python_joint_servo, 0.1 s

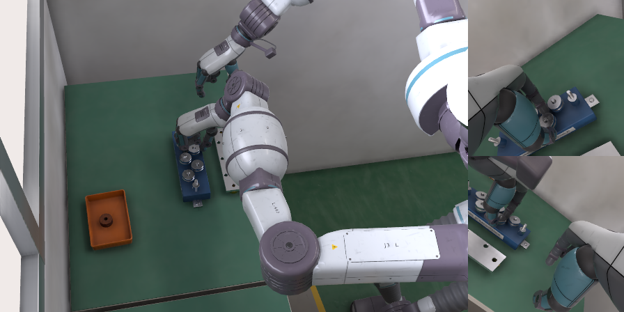R joints 26 121 -19 122 76 -17 40, 613 -480 88, 3 1 -100, 99 16 3, 34, tips 21 21 153, 21 96 155, 9 54 93. L joints 116 -3 -90 91 43 -94 94, 692 -311 53, 4 0 -100, -100 -4 -4, 14, tips 22 -34 153, 23 -81 154, 9 -56 78. Torso joints 331. Camera 805 627 1265, -14 -59 -80, -99 16 6
right.servo_j([0.460, 2.120, -0.334, 2.126, 1.331, -0.289, 0.703])
right.gripper.move(0.034)
right.move_thumb(0.021, 0.021, 0.153)
right.move_index(0.021, 0.096, 0.155)
right.move_middle(0.009, 0.054, 0.093)
left.servo_j([2.016, -0.055, -1.563, 1.581, 0.747, -1.644, 1.643])
left.gripper.move(0.014)
left.move_thumb(0.022, -0.034, 0.153)
left.move_index(0.023, -0.081, 0.154)
left.move_middle(0.009, -0.056, 0.078)
torso.move(0.331)

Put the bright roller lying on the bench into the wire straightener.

right.move_middle(0.009, 0.055, 0.093)
left.servo_j([2.016, -0.056, -1.564, 1.581, 0.746, -1.643, 1.643])
left.gripper.move(0.016)
left.move_thumb(0.021, -0.032, 0.153)
left.move_index(0.023, -0.082, 0.154)
